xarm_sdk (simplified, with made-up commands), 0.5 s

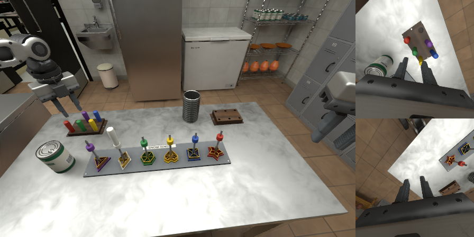R 317 -286 231, 0 0 -100, 39 92 0, 28. L 497 403 126, 0 0 -100, 80 -59 0, 35. Base. Head 3 43. Camera 123 4 453, 73 4 -68, 5 -100 0
right.set_servo_cartesian([316.9, -286.2, 231.2, 179.8, 0.2, 157.0])
right.set_gripper_position(217)
left.set_servo_cartesian([497.2, 402.9, 126.4, 179.9, 0.3, 53.5])
left.set_gripper_position(271)
base.move(0.0, 0.0, 0.0)
head.move(2.9, 42.9)

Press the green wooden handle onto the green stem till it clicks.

right.set_servo_cartesian([316.8, -286.2, 231.2, 179.8, 0.2, 157.0])
left.set_servo_cartesian([502.0, 409.2, 108.6, 179.9, -0.1, 53.5])
